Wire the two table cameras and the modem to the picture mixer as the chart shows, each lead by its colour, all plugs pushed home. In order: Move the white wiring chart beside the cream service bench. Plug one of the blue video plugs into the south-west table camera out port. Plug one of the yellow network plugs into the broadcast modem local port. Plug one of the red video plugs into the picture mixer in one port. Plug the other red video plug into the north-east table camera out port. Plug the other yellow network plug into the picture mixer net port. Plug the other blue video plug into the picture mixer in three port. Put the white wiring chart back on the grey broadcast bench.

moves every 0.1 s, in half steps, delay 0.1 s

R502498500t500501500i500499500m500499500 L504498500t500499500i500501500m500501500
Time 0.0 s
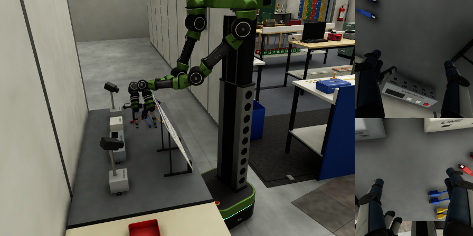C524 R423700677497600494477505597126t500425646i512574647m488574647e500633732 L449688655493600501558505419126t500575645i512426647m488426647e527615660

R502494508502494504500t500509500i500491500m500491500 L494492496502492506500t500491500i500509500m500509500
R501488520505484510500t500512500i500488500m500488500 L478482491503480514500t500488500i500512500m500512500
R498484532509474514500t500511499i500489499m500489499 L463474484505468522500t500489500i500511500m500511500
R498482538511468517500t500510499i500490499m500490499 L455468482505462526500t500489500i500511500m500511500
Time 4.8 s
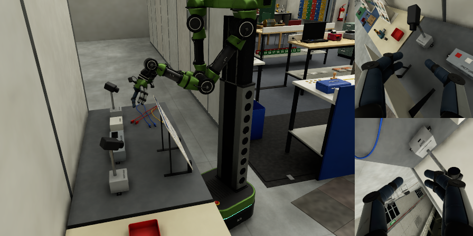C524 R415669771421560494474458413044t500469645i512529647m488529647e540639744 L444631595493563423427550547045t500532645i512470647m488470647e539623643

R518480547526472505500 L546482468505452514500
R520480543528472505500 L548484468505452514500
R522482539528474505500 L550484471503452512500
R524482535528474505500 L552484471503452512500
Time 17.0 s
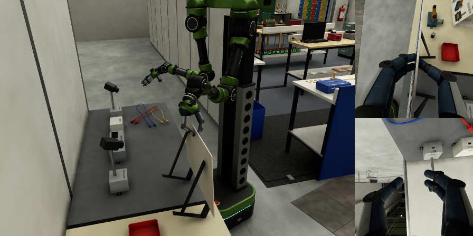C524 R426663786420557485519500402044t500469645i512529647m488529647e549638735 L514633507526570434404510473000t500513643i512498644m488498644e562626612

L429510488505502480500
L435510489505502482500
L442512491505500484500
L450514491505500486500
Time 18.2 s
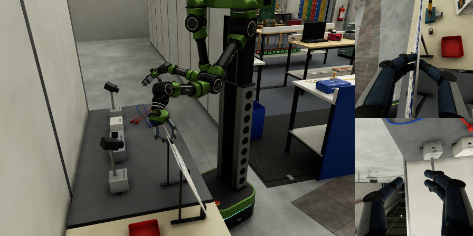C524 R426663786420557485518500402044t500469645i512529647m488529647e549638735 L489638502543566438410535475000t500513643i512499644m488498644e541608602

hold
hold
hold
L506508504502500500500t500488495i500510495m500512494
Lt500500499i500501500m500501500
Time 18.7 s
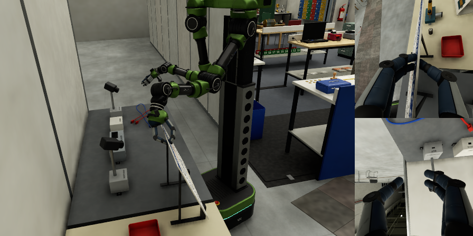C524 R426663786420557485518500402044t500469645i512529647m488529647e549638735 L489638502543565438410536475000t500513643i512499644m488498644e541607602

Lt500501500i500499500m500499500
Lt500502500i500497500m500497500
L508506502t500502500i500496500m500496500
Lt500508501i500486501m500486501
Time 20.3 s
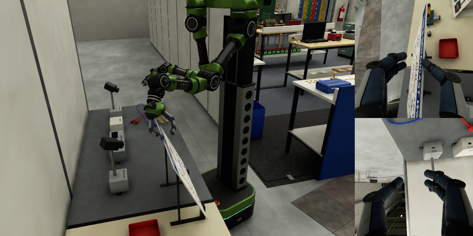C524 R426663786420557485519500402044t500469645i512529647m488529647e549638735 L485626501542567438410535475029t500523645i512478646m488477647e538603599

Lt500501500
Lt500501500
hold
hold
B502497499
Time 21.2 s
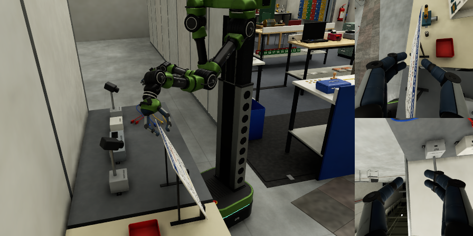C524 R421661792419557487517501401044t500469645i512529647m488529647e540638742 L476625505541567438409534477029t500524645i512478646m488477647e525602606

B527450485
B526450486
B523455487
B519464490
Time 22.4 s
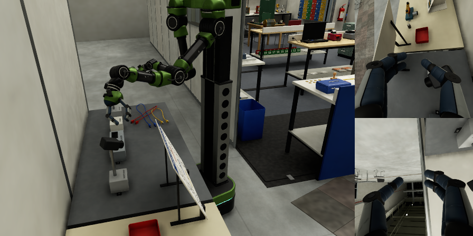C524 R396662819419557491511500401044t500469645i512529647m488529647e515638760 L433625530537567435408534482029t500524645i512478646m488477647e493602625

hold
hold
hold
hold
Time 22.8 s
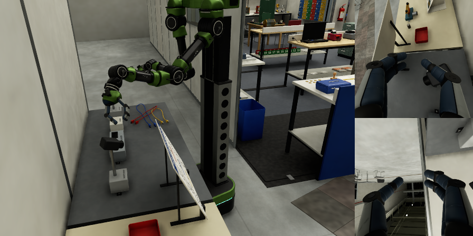C524 R395663820419557491511500401044t500469645i512529647m488529647e515638760 L432625531537566435408534482029t500524645i512478646m488477647e492602625

hold
hold
hold
R492498488502498494500 L516484502498514492500t500507500i500492500m500493500
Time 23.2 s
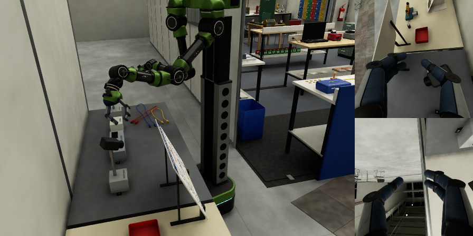C524 R396663820419557491511500401044t500469645i512529647m488529647e515638760 L433625531537567435408534482029t500524645i512478646m488477647e493602625

R481496474502494488500 L530470501498526484500
R473496461504492484500 L542464501497536476500
R471500457504490482500 L546464501495538472500
R471502453504490482500 L546470501493540470500
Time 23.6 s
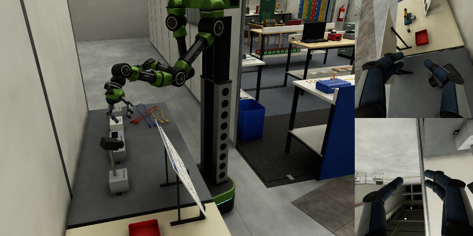C524 R393663815423563490514501401044t500469645i512529647m488529647e513638763 L437621531534562429410542494043t500531645i512470646m488471647e496607626

R471504453504488482500 L546476501493538470500
R473506451506488484500 L548482501493536468500
R479508448508490484500 L548484503493536466500
R485510444508490484500 L548486503491536466500
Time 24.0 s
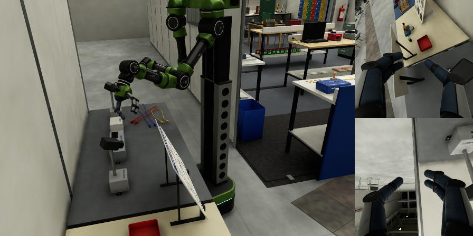C524 R388664807430570487520502402044t500469645i512529647m488529647e510639766 L444617531527554420419558512044t500531645i512470646m488470647e502612627

R489512444508490484500 L550488503491534466500
R493512444510490484500 L552488503491532466500
R497514444510492484500 L552488503491532464500
R503514442512492486500 L552488503491532464500
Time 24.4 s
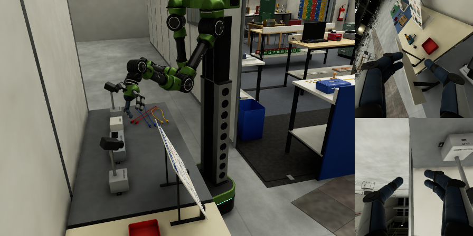C524 R386666798438577488526505404044t500469645i512529647m488529647e508639769 L452615531520545413435573523044t500531645i512470646m488470647e507617630

R507516442512492486500 L554488503489532464500
R511518444512490486500 L556490505489532464500
R513518444512490488500 L558490505489532464500
R515518444512488488500 L562490507491532464500
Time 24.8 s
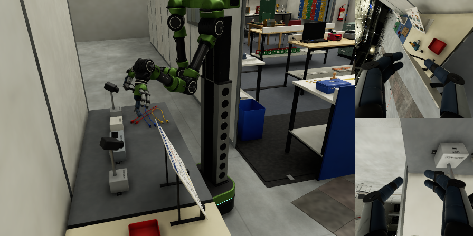C524 R387669788445583490531510405044t500469645i512529647m488529647e508639770 L460613531511537408457585529044t500531645i512470646m488470647e513622632

R517518444512488488500 L564490506491534464500
R517520446512488490500 L564492506491534464500
R519520446512488490500 L568494504491534464500
R519522446512486490500 L568498504491532464500
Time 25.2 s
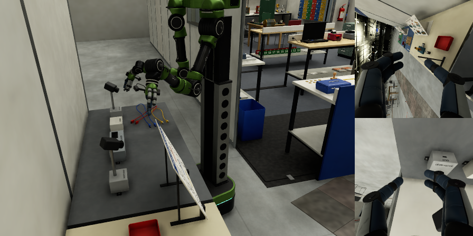C524 R390672779451587493538514408044t500469645i512529647m488529647e509639772 L470611532500531405481593530044t500531645i512470646m488470647e520626635

R519522448510486490500 L570500504491532464500
R519522448510484490500 L570502504491532464500
R521522447508484490500 L572506504493532464500
R521522447508484490500 L572512504493532464500
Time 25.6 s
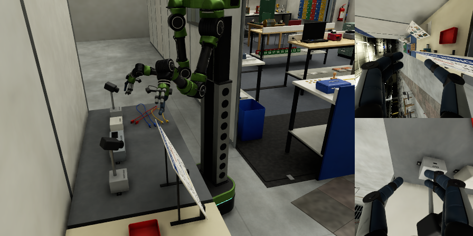C524 R393676770457590495546518413044t500469645i512529647m488529647e509639773 L481612532488528405506596527044t500531645i512470646m488470647e527630639

R521522447506484492500 L572516506491532464500
R521522447506484492500 L570522508491530462500
R521522449506482490500 L568526510491530462500
R523524449504482490500 L564530514491530462500
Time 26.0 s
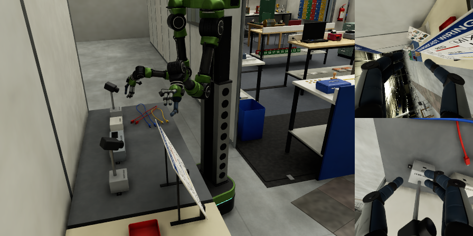C524 R396680761462592495554519418044t500469645i512529647m488529647e509639775 L492615533476527407530593520044t500531645i512470646m488470647e534634644

R523524449504482490500 L562532519491530462500
R525524449502484490500 L561536523489530462500
R525522451502484490500 L559538527489530462500
R525522451502484490500 L557540531489530462500
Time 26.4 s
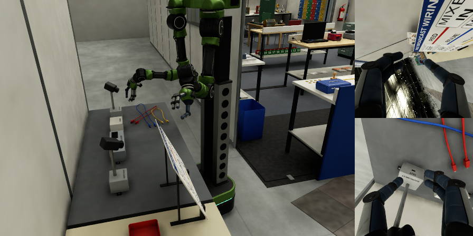C524 R400684752468594494563517424044t500469645i512529647m488529647e509639776 L502620535466529410552585508044t500531645i512470646m488470647e541637652

R525522451502484490500 L555542535489530462500
R525524451502484490500 L551544537489530462500
R525524451502484490500 L549546539489528462500
R525524451502484488500 L547544539489528462500
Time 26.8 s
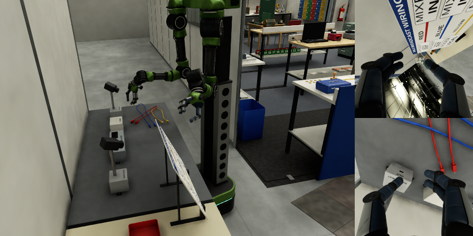C524 R404688744473596493571515431044t500469645i512529647m488529647e507639776 L511628541457532415569572492044t500531645i512470646m488470647e547639662

R525522449502484488500 L545544541489528460500
R523522449502484490500 L545544541489528460500
R523524449504484490500 L545546541489526460500
R521524449504484490500 L545546539491526460500
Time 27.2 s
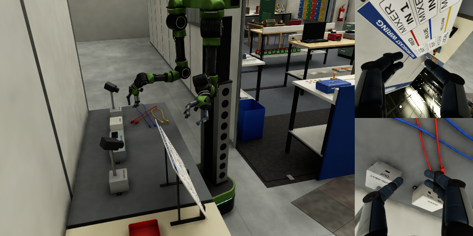C524 R408692735480598493577511438044t500469645i512529647m488529647e505639776 L518635547452538421581554476044t500531645i512470646m488470647e550640673

R521526449502484490500 L543548537491526460500
R519526450502482490500 L543548535491526460500
R519528450502482488500 L543550533491528460500
R519528450504482488500 L543552533491528460500
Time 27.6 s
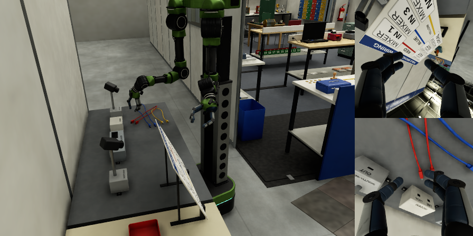C524 R411696727486599493584508446044t500469645i512529647m488529647e501640774 L524644553450545426586533461044t500531645i512470646m488470647e552639683

R517528450504482488500 L543558531491530462500
R515530450504482490500 L543566531489530462500
R513530452502484490500 L541572529489530464500
R511526462502486490500 L535566525491526472500
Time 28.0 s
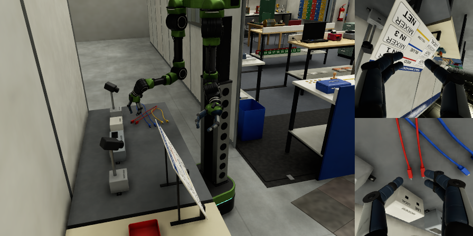C524 R414701718494600495589503455044t500469645i512529647m488529647e497640770 L531654558448553433583512445044t500531645i512470646m488470647e551638691

R509520472502490492500 L526552519494520480500
R506512484 L516532512496512488500
hold
hold
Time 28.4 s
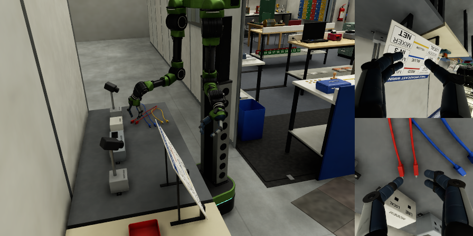C524 R415705713498600496591500459044t500469645i512529647m488529647e495640768 L535662561447557437577500436044t500531645i512470646m488470647e550638693

hold
hold
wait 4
R500498504
hold
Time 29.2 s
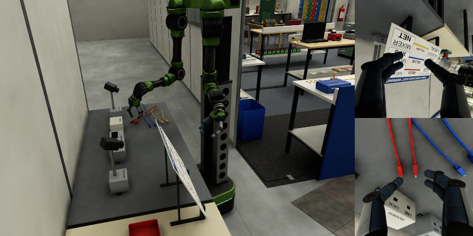C524 R415705713498600495591500459044t500469645i512529647m488529647e495640768 L535663561447557437577500436044t500531645i512470646m488470647e550638694

hold
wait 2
R506506508502500500500t500508500i500491500m500491500
R512512512504502498500t500512500i500488500m500488500
R516518514506502498500t500511500i500489500m500489500
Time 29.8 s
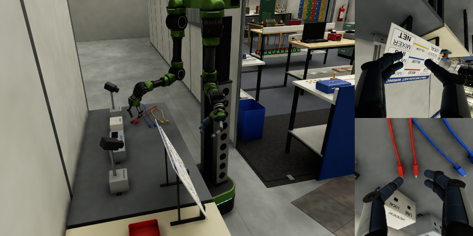C524 R416705714498600496591500459036t500473645i512525647m488525647e495640768 L535663561448557437577500436044t500531645i512470646m488470647e550638693

R514520514506502498500t500508498i500494498m500494498
R510522510t500502500i500497500m500497500
R506524506502502498500t500507498i500494498m500494498
R504526502t500515494i500487496m500487496
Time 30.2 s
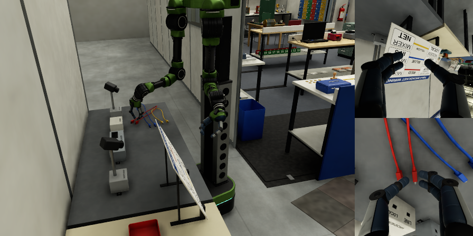C524 R418709716499600499591500458018t500482645i512517646m488517646e495640768 L535663561447557437577500436044t500531645i512470646m488470647e550638693

R504524502t500502500i500498500m500498500
R502516502t500494503i500505502m500505502
R502508502
hold
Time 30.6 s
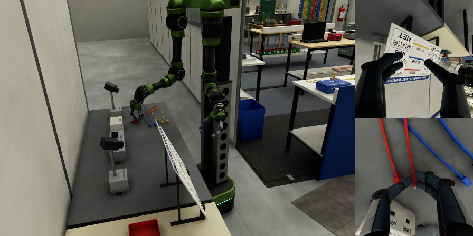C524 R418713716500600499591500458012t500485645i512514646m488514646e495640768 L535663561448557437577500436044t500531645i512470646m488470647e550638694

hold
hold
Rt500505500i500495500m500495500
hold
Rt500505500i500495500m500495500
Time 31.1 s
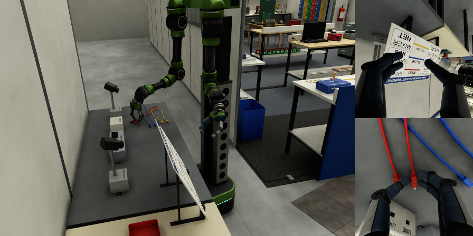C524 R418713716500600499591500458011t500486646i512513647m488514647e495640768 L535663561447557437577500436044t500531645i512470646m488470647e550638694

Rt500505500i500495500m500495500
Rt500501500i500495500m500500499
Ri500495500
Rt500505498i500498499m500496499
Rt500511496i500494497m500491498
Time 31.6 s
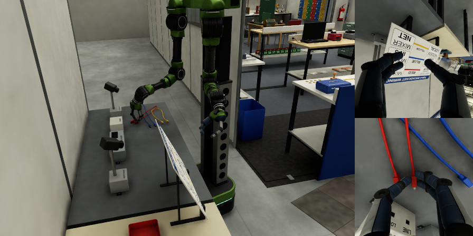C524 R418713716500600499591500458007t500487646i512509647m488513646e495640768 L535663561447557437577500436044t500531645i512470646m488470647e550638693

Rm500492498
Rt500510496m500491497
Rt500509496m500489496
Rt500505498i500502501m500491497
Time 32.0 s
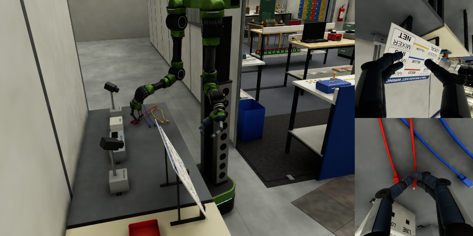C524 R418713716500600499591500458001t500491645i512505645m488512647e495640768 L535663561447557437577500436044t500531645i512470646m488470647e550638694

R502494502t500503499i500503501m500492497
R502480502500498500500
R506470502500494500500
R514468504500486500500t500504498i500498499m500496499
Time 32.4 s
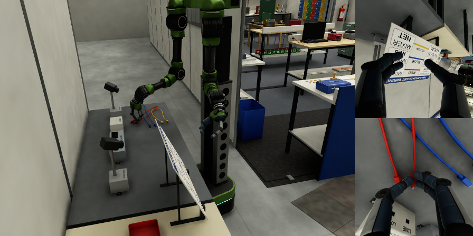C524 R418711716500600499591500458000t500492645i512507646m488509646e495640768 L535663561448557437577500436044t500531645i512470646m488470647e550638694

R524474503502478500500t500505498i500497499
R534484505500468500500
R540492505500462500500t500503499m500494498
R544496507500456502500t500504498i500497499m500492497
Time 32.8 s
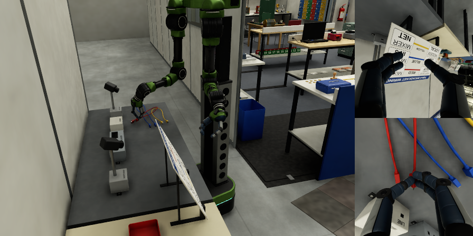C524 R422707716500600500596500471000t500494644i512506645m488510647e500640773 L535663561447557437577500436044t500531645i512470646m488470647e550638694

R544498505500454502500t500505497i500496498m500491496
R546498505500454500500t500507497m500492497
R546500505500454500500
R546500505500454500500
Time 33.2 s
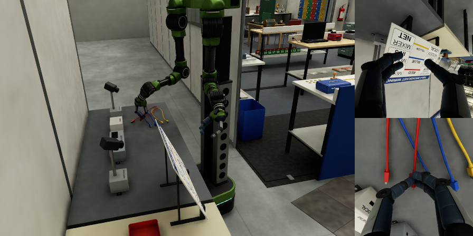C524 R428707717500600500600500493000t500494643i512504644m488509647e505639778 L535663561447557437577500436044t500531645i512470646m488470647e550638694

R546500505498454500500m500492496
R546498505498454500500
R542498505498458500500
R534500505500466500500
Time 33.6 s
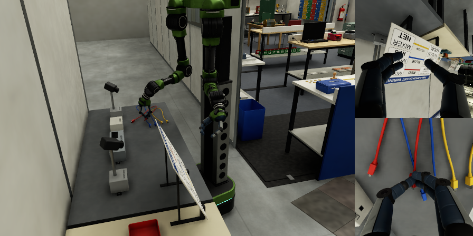C524 R436707718500600500597500522000t500495643i512504644m488510647e511638786 L535663561447557437577500436044t500531645i512470646m488470647e550638693

R522500503500478500500
hold
hold
hold
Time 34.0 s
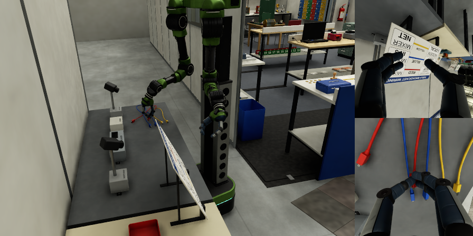C524 R440707718500600500594500534000t500495643i512504644m488510647e513637788 L535663561447557437577500436044t500531645i512470646m488470647e550638694

hold
hold
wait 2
R504508502
R504516502
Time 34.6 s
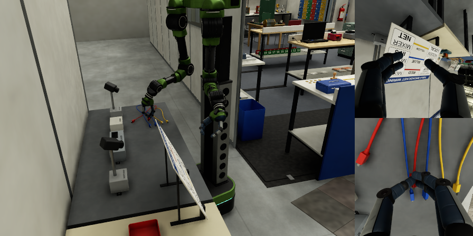C524 R440707718500600500594500535000t500495643i512504644m488510647e513637788 L535663561447557437577500436044t500531645i512470646m488470647e550638694

R506522502
R504524502
R504526504
R504524502
